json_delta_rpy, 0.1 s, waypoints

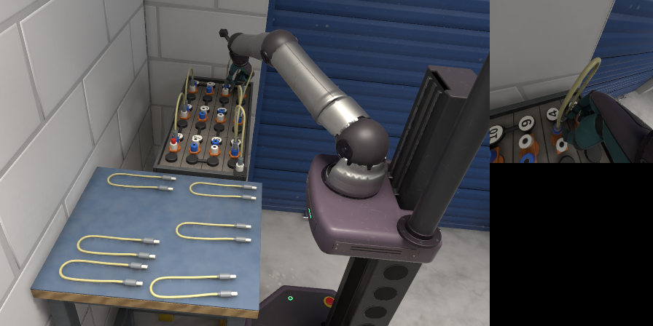R 386 -709 61, 39 -15 -91, -66 -74 -16, 13, tips 15 28 124, 15 66 125, 6 46 76, -10 41 68, -21 39 59. Base. Camera 332 763 792, -2 -79 -61, -100 -5 9

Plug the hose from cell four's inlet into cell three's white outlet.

{"arm": {"position": {"x": -2.4, "y": -3.0, "z": 4.1}, "rotation": {"roll": 0.8, "pitch": -0.7, "yaw": 0.1}, "grip": 0.12, "thumb": {"thumb_x": 0.0, "thumb_y": 0.0, "thumb_z": 0.1}, "index": {"index_x": -0.4, "index_y": -0.1, "index_z": 0.0}, "middle": {"middle_x": 0.0, "middle_y": -1.0, "middle_z": 0.0}, "ring": {"ring_x": -0.9, "ring_y": 5.3, "ring_z": 6.7}, "little": {"little_x": -0.2, "little_y": 0.7, "little_z": 0.0}}, "base": {"forward": -0.1, "left": -0.3, "turn_left": 0.0}}
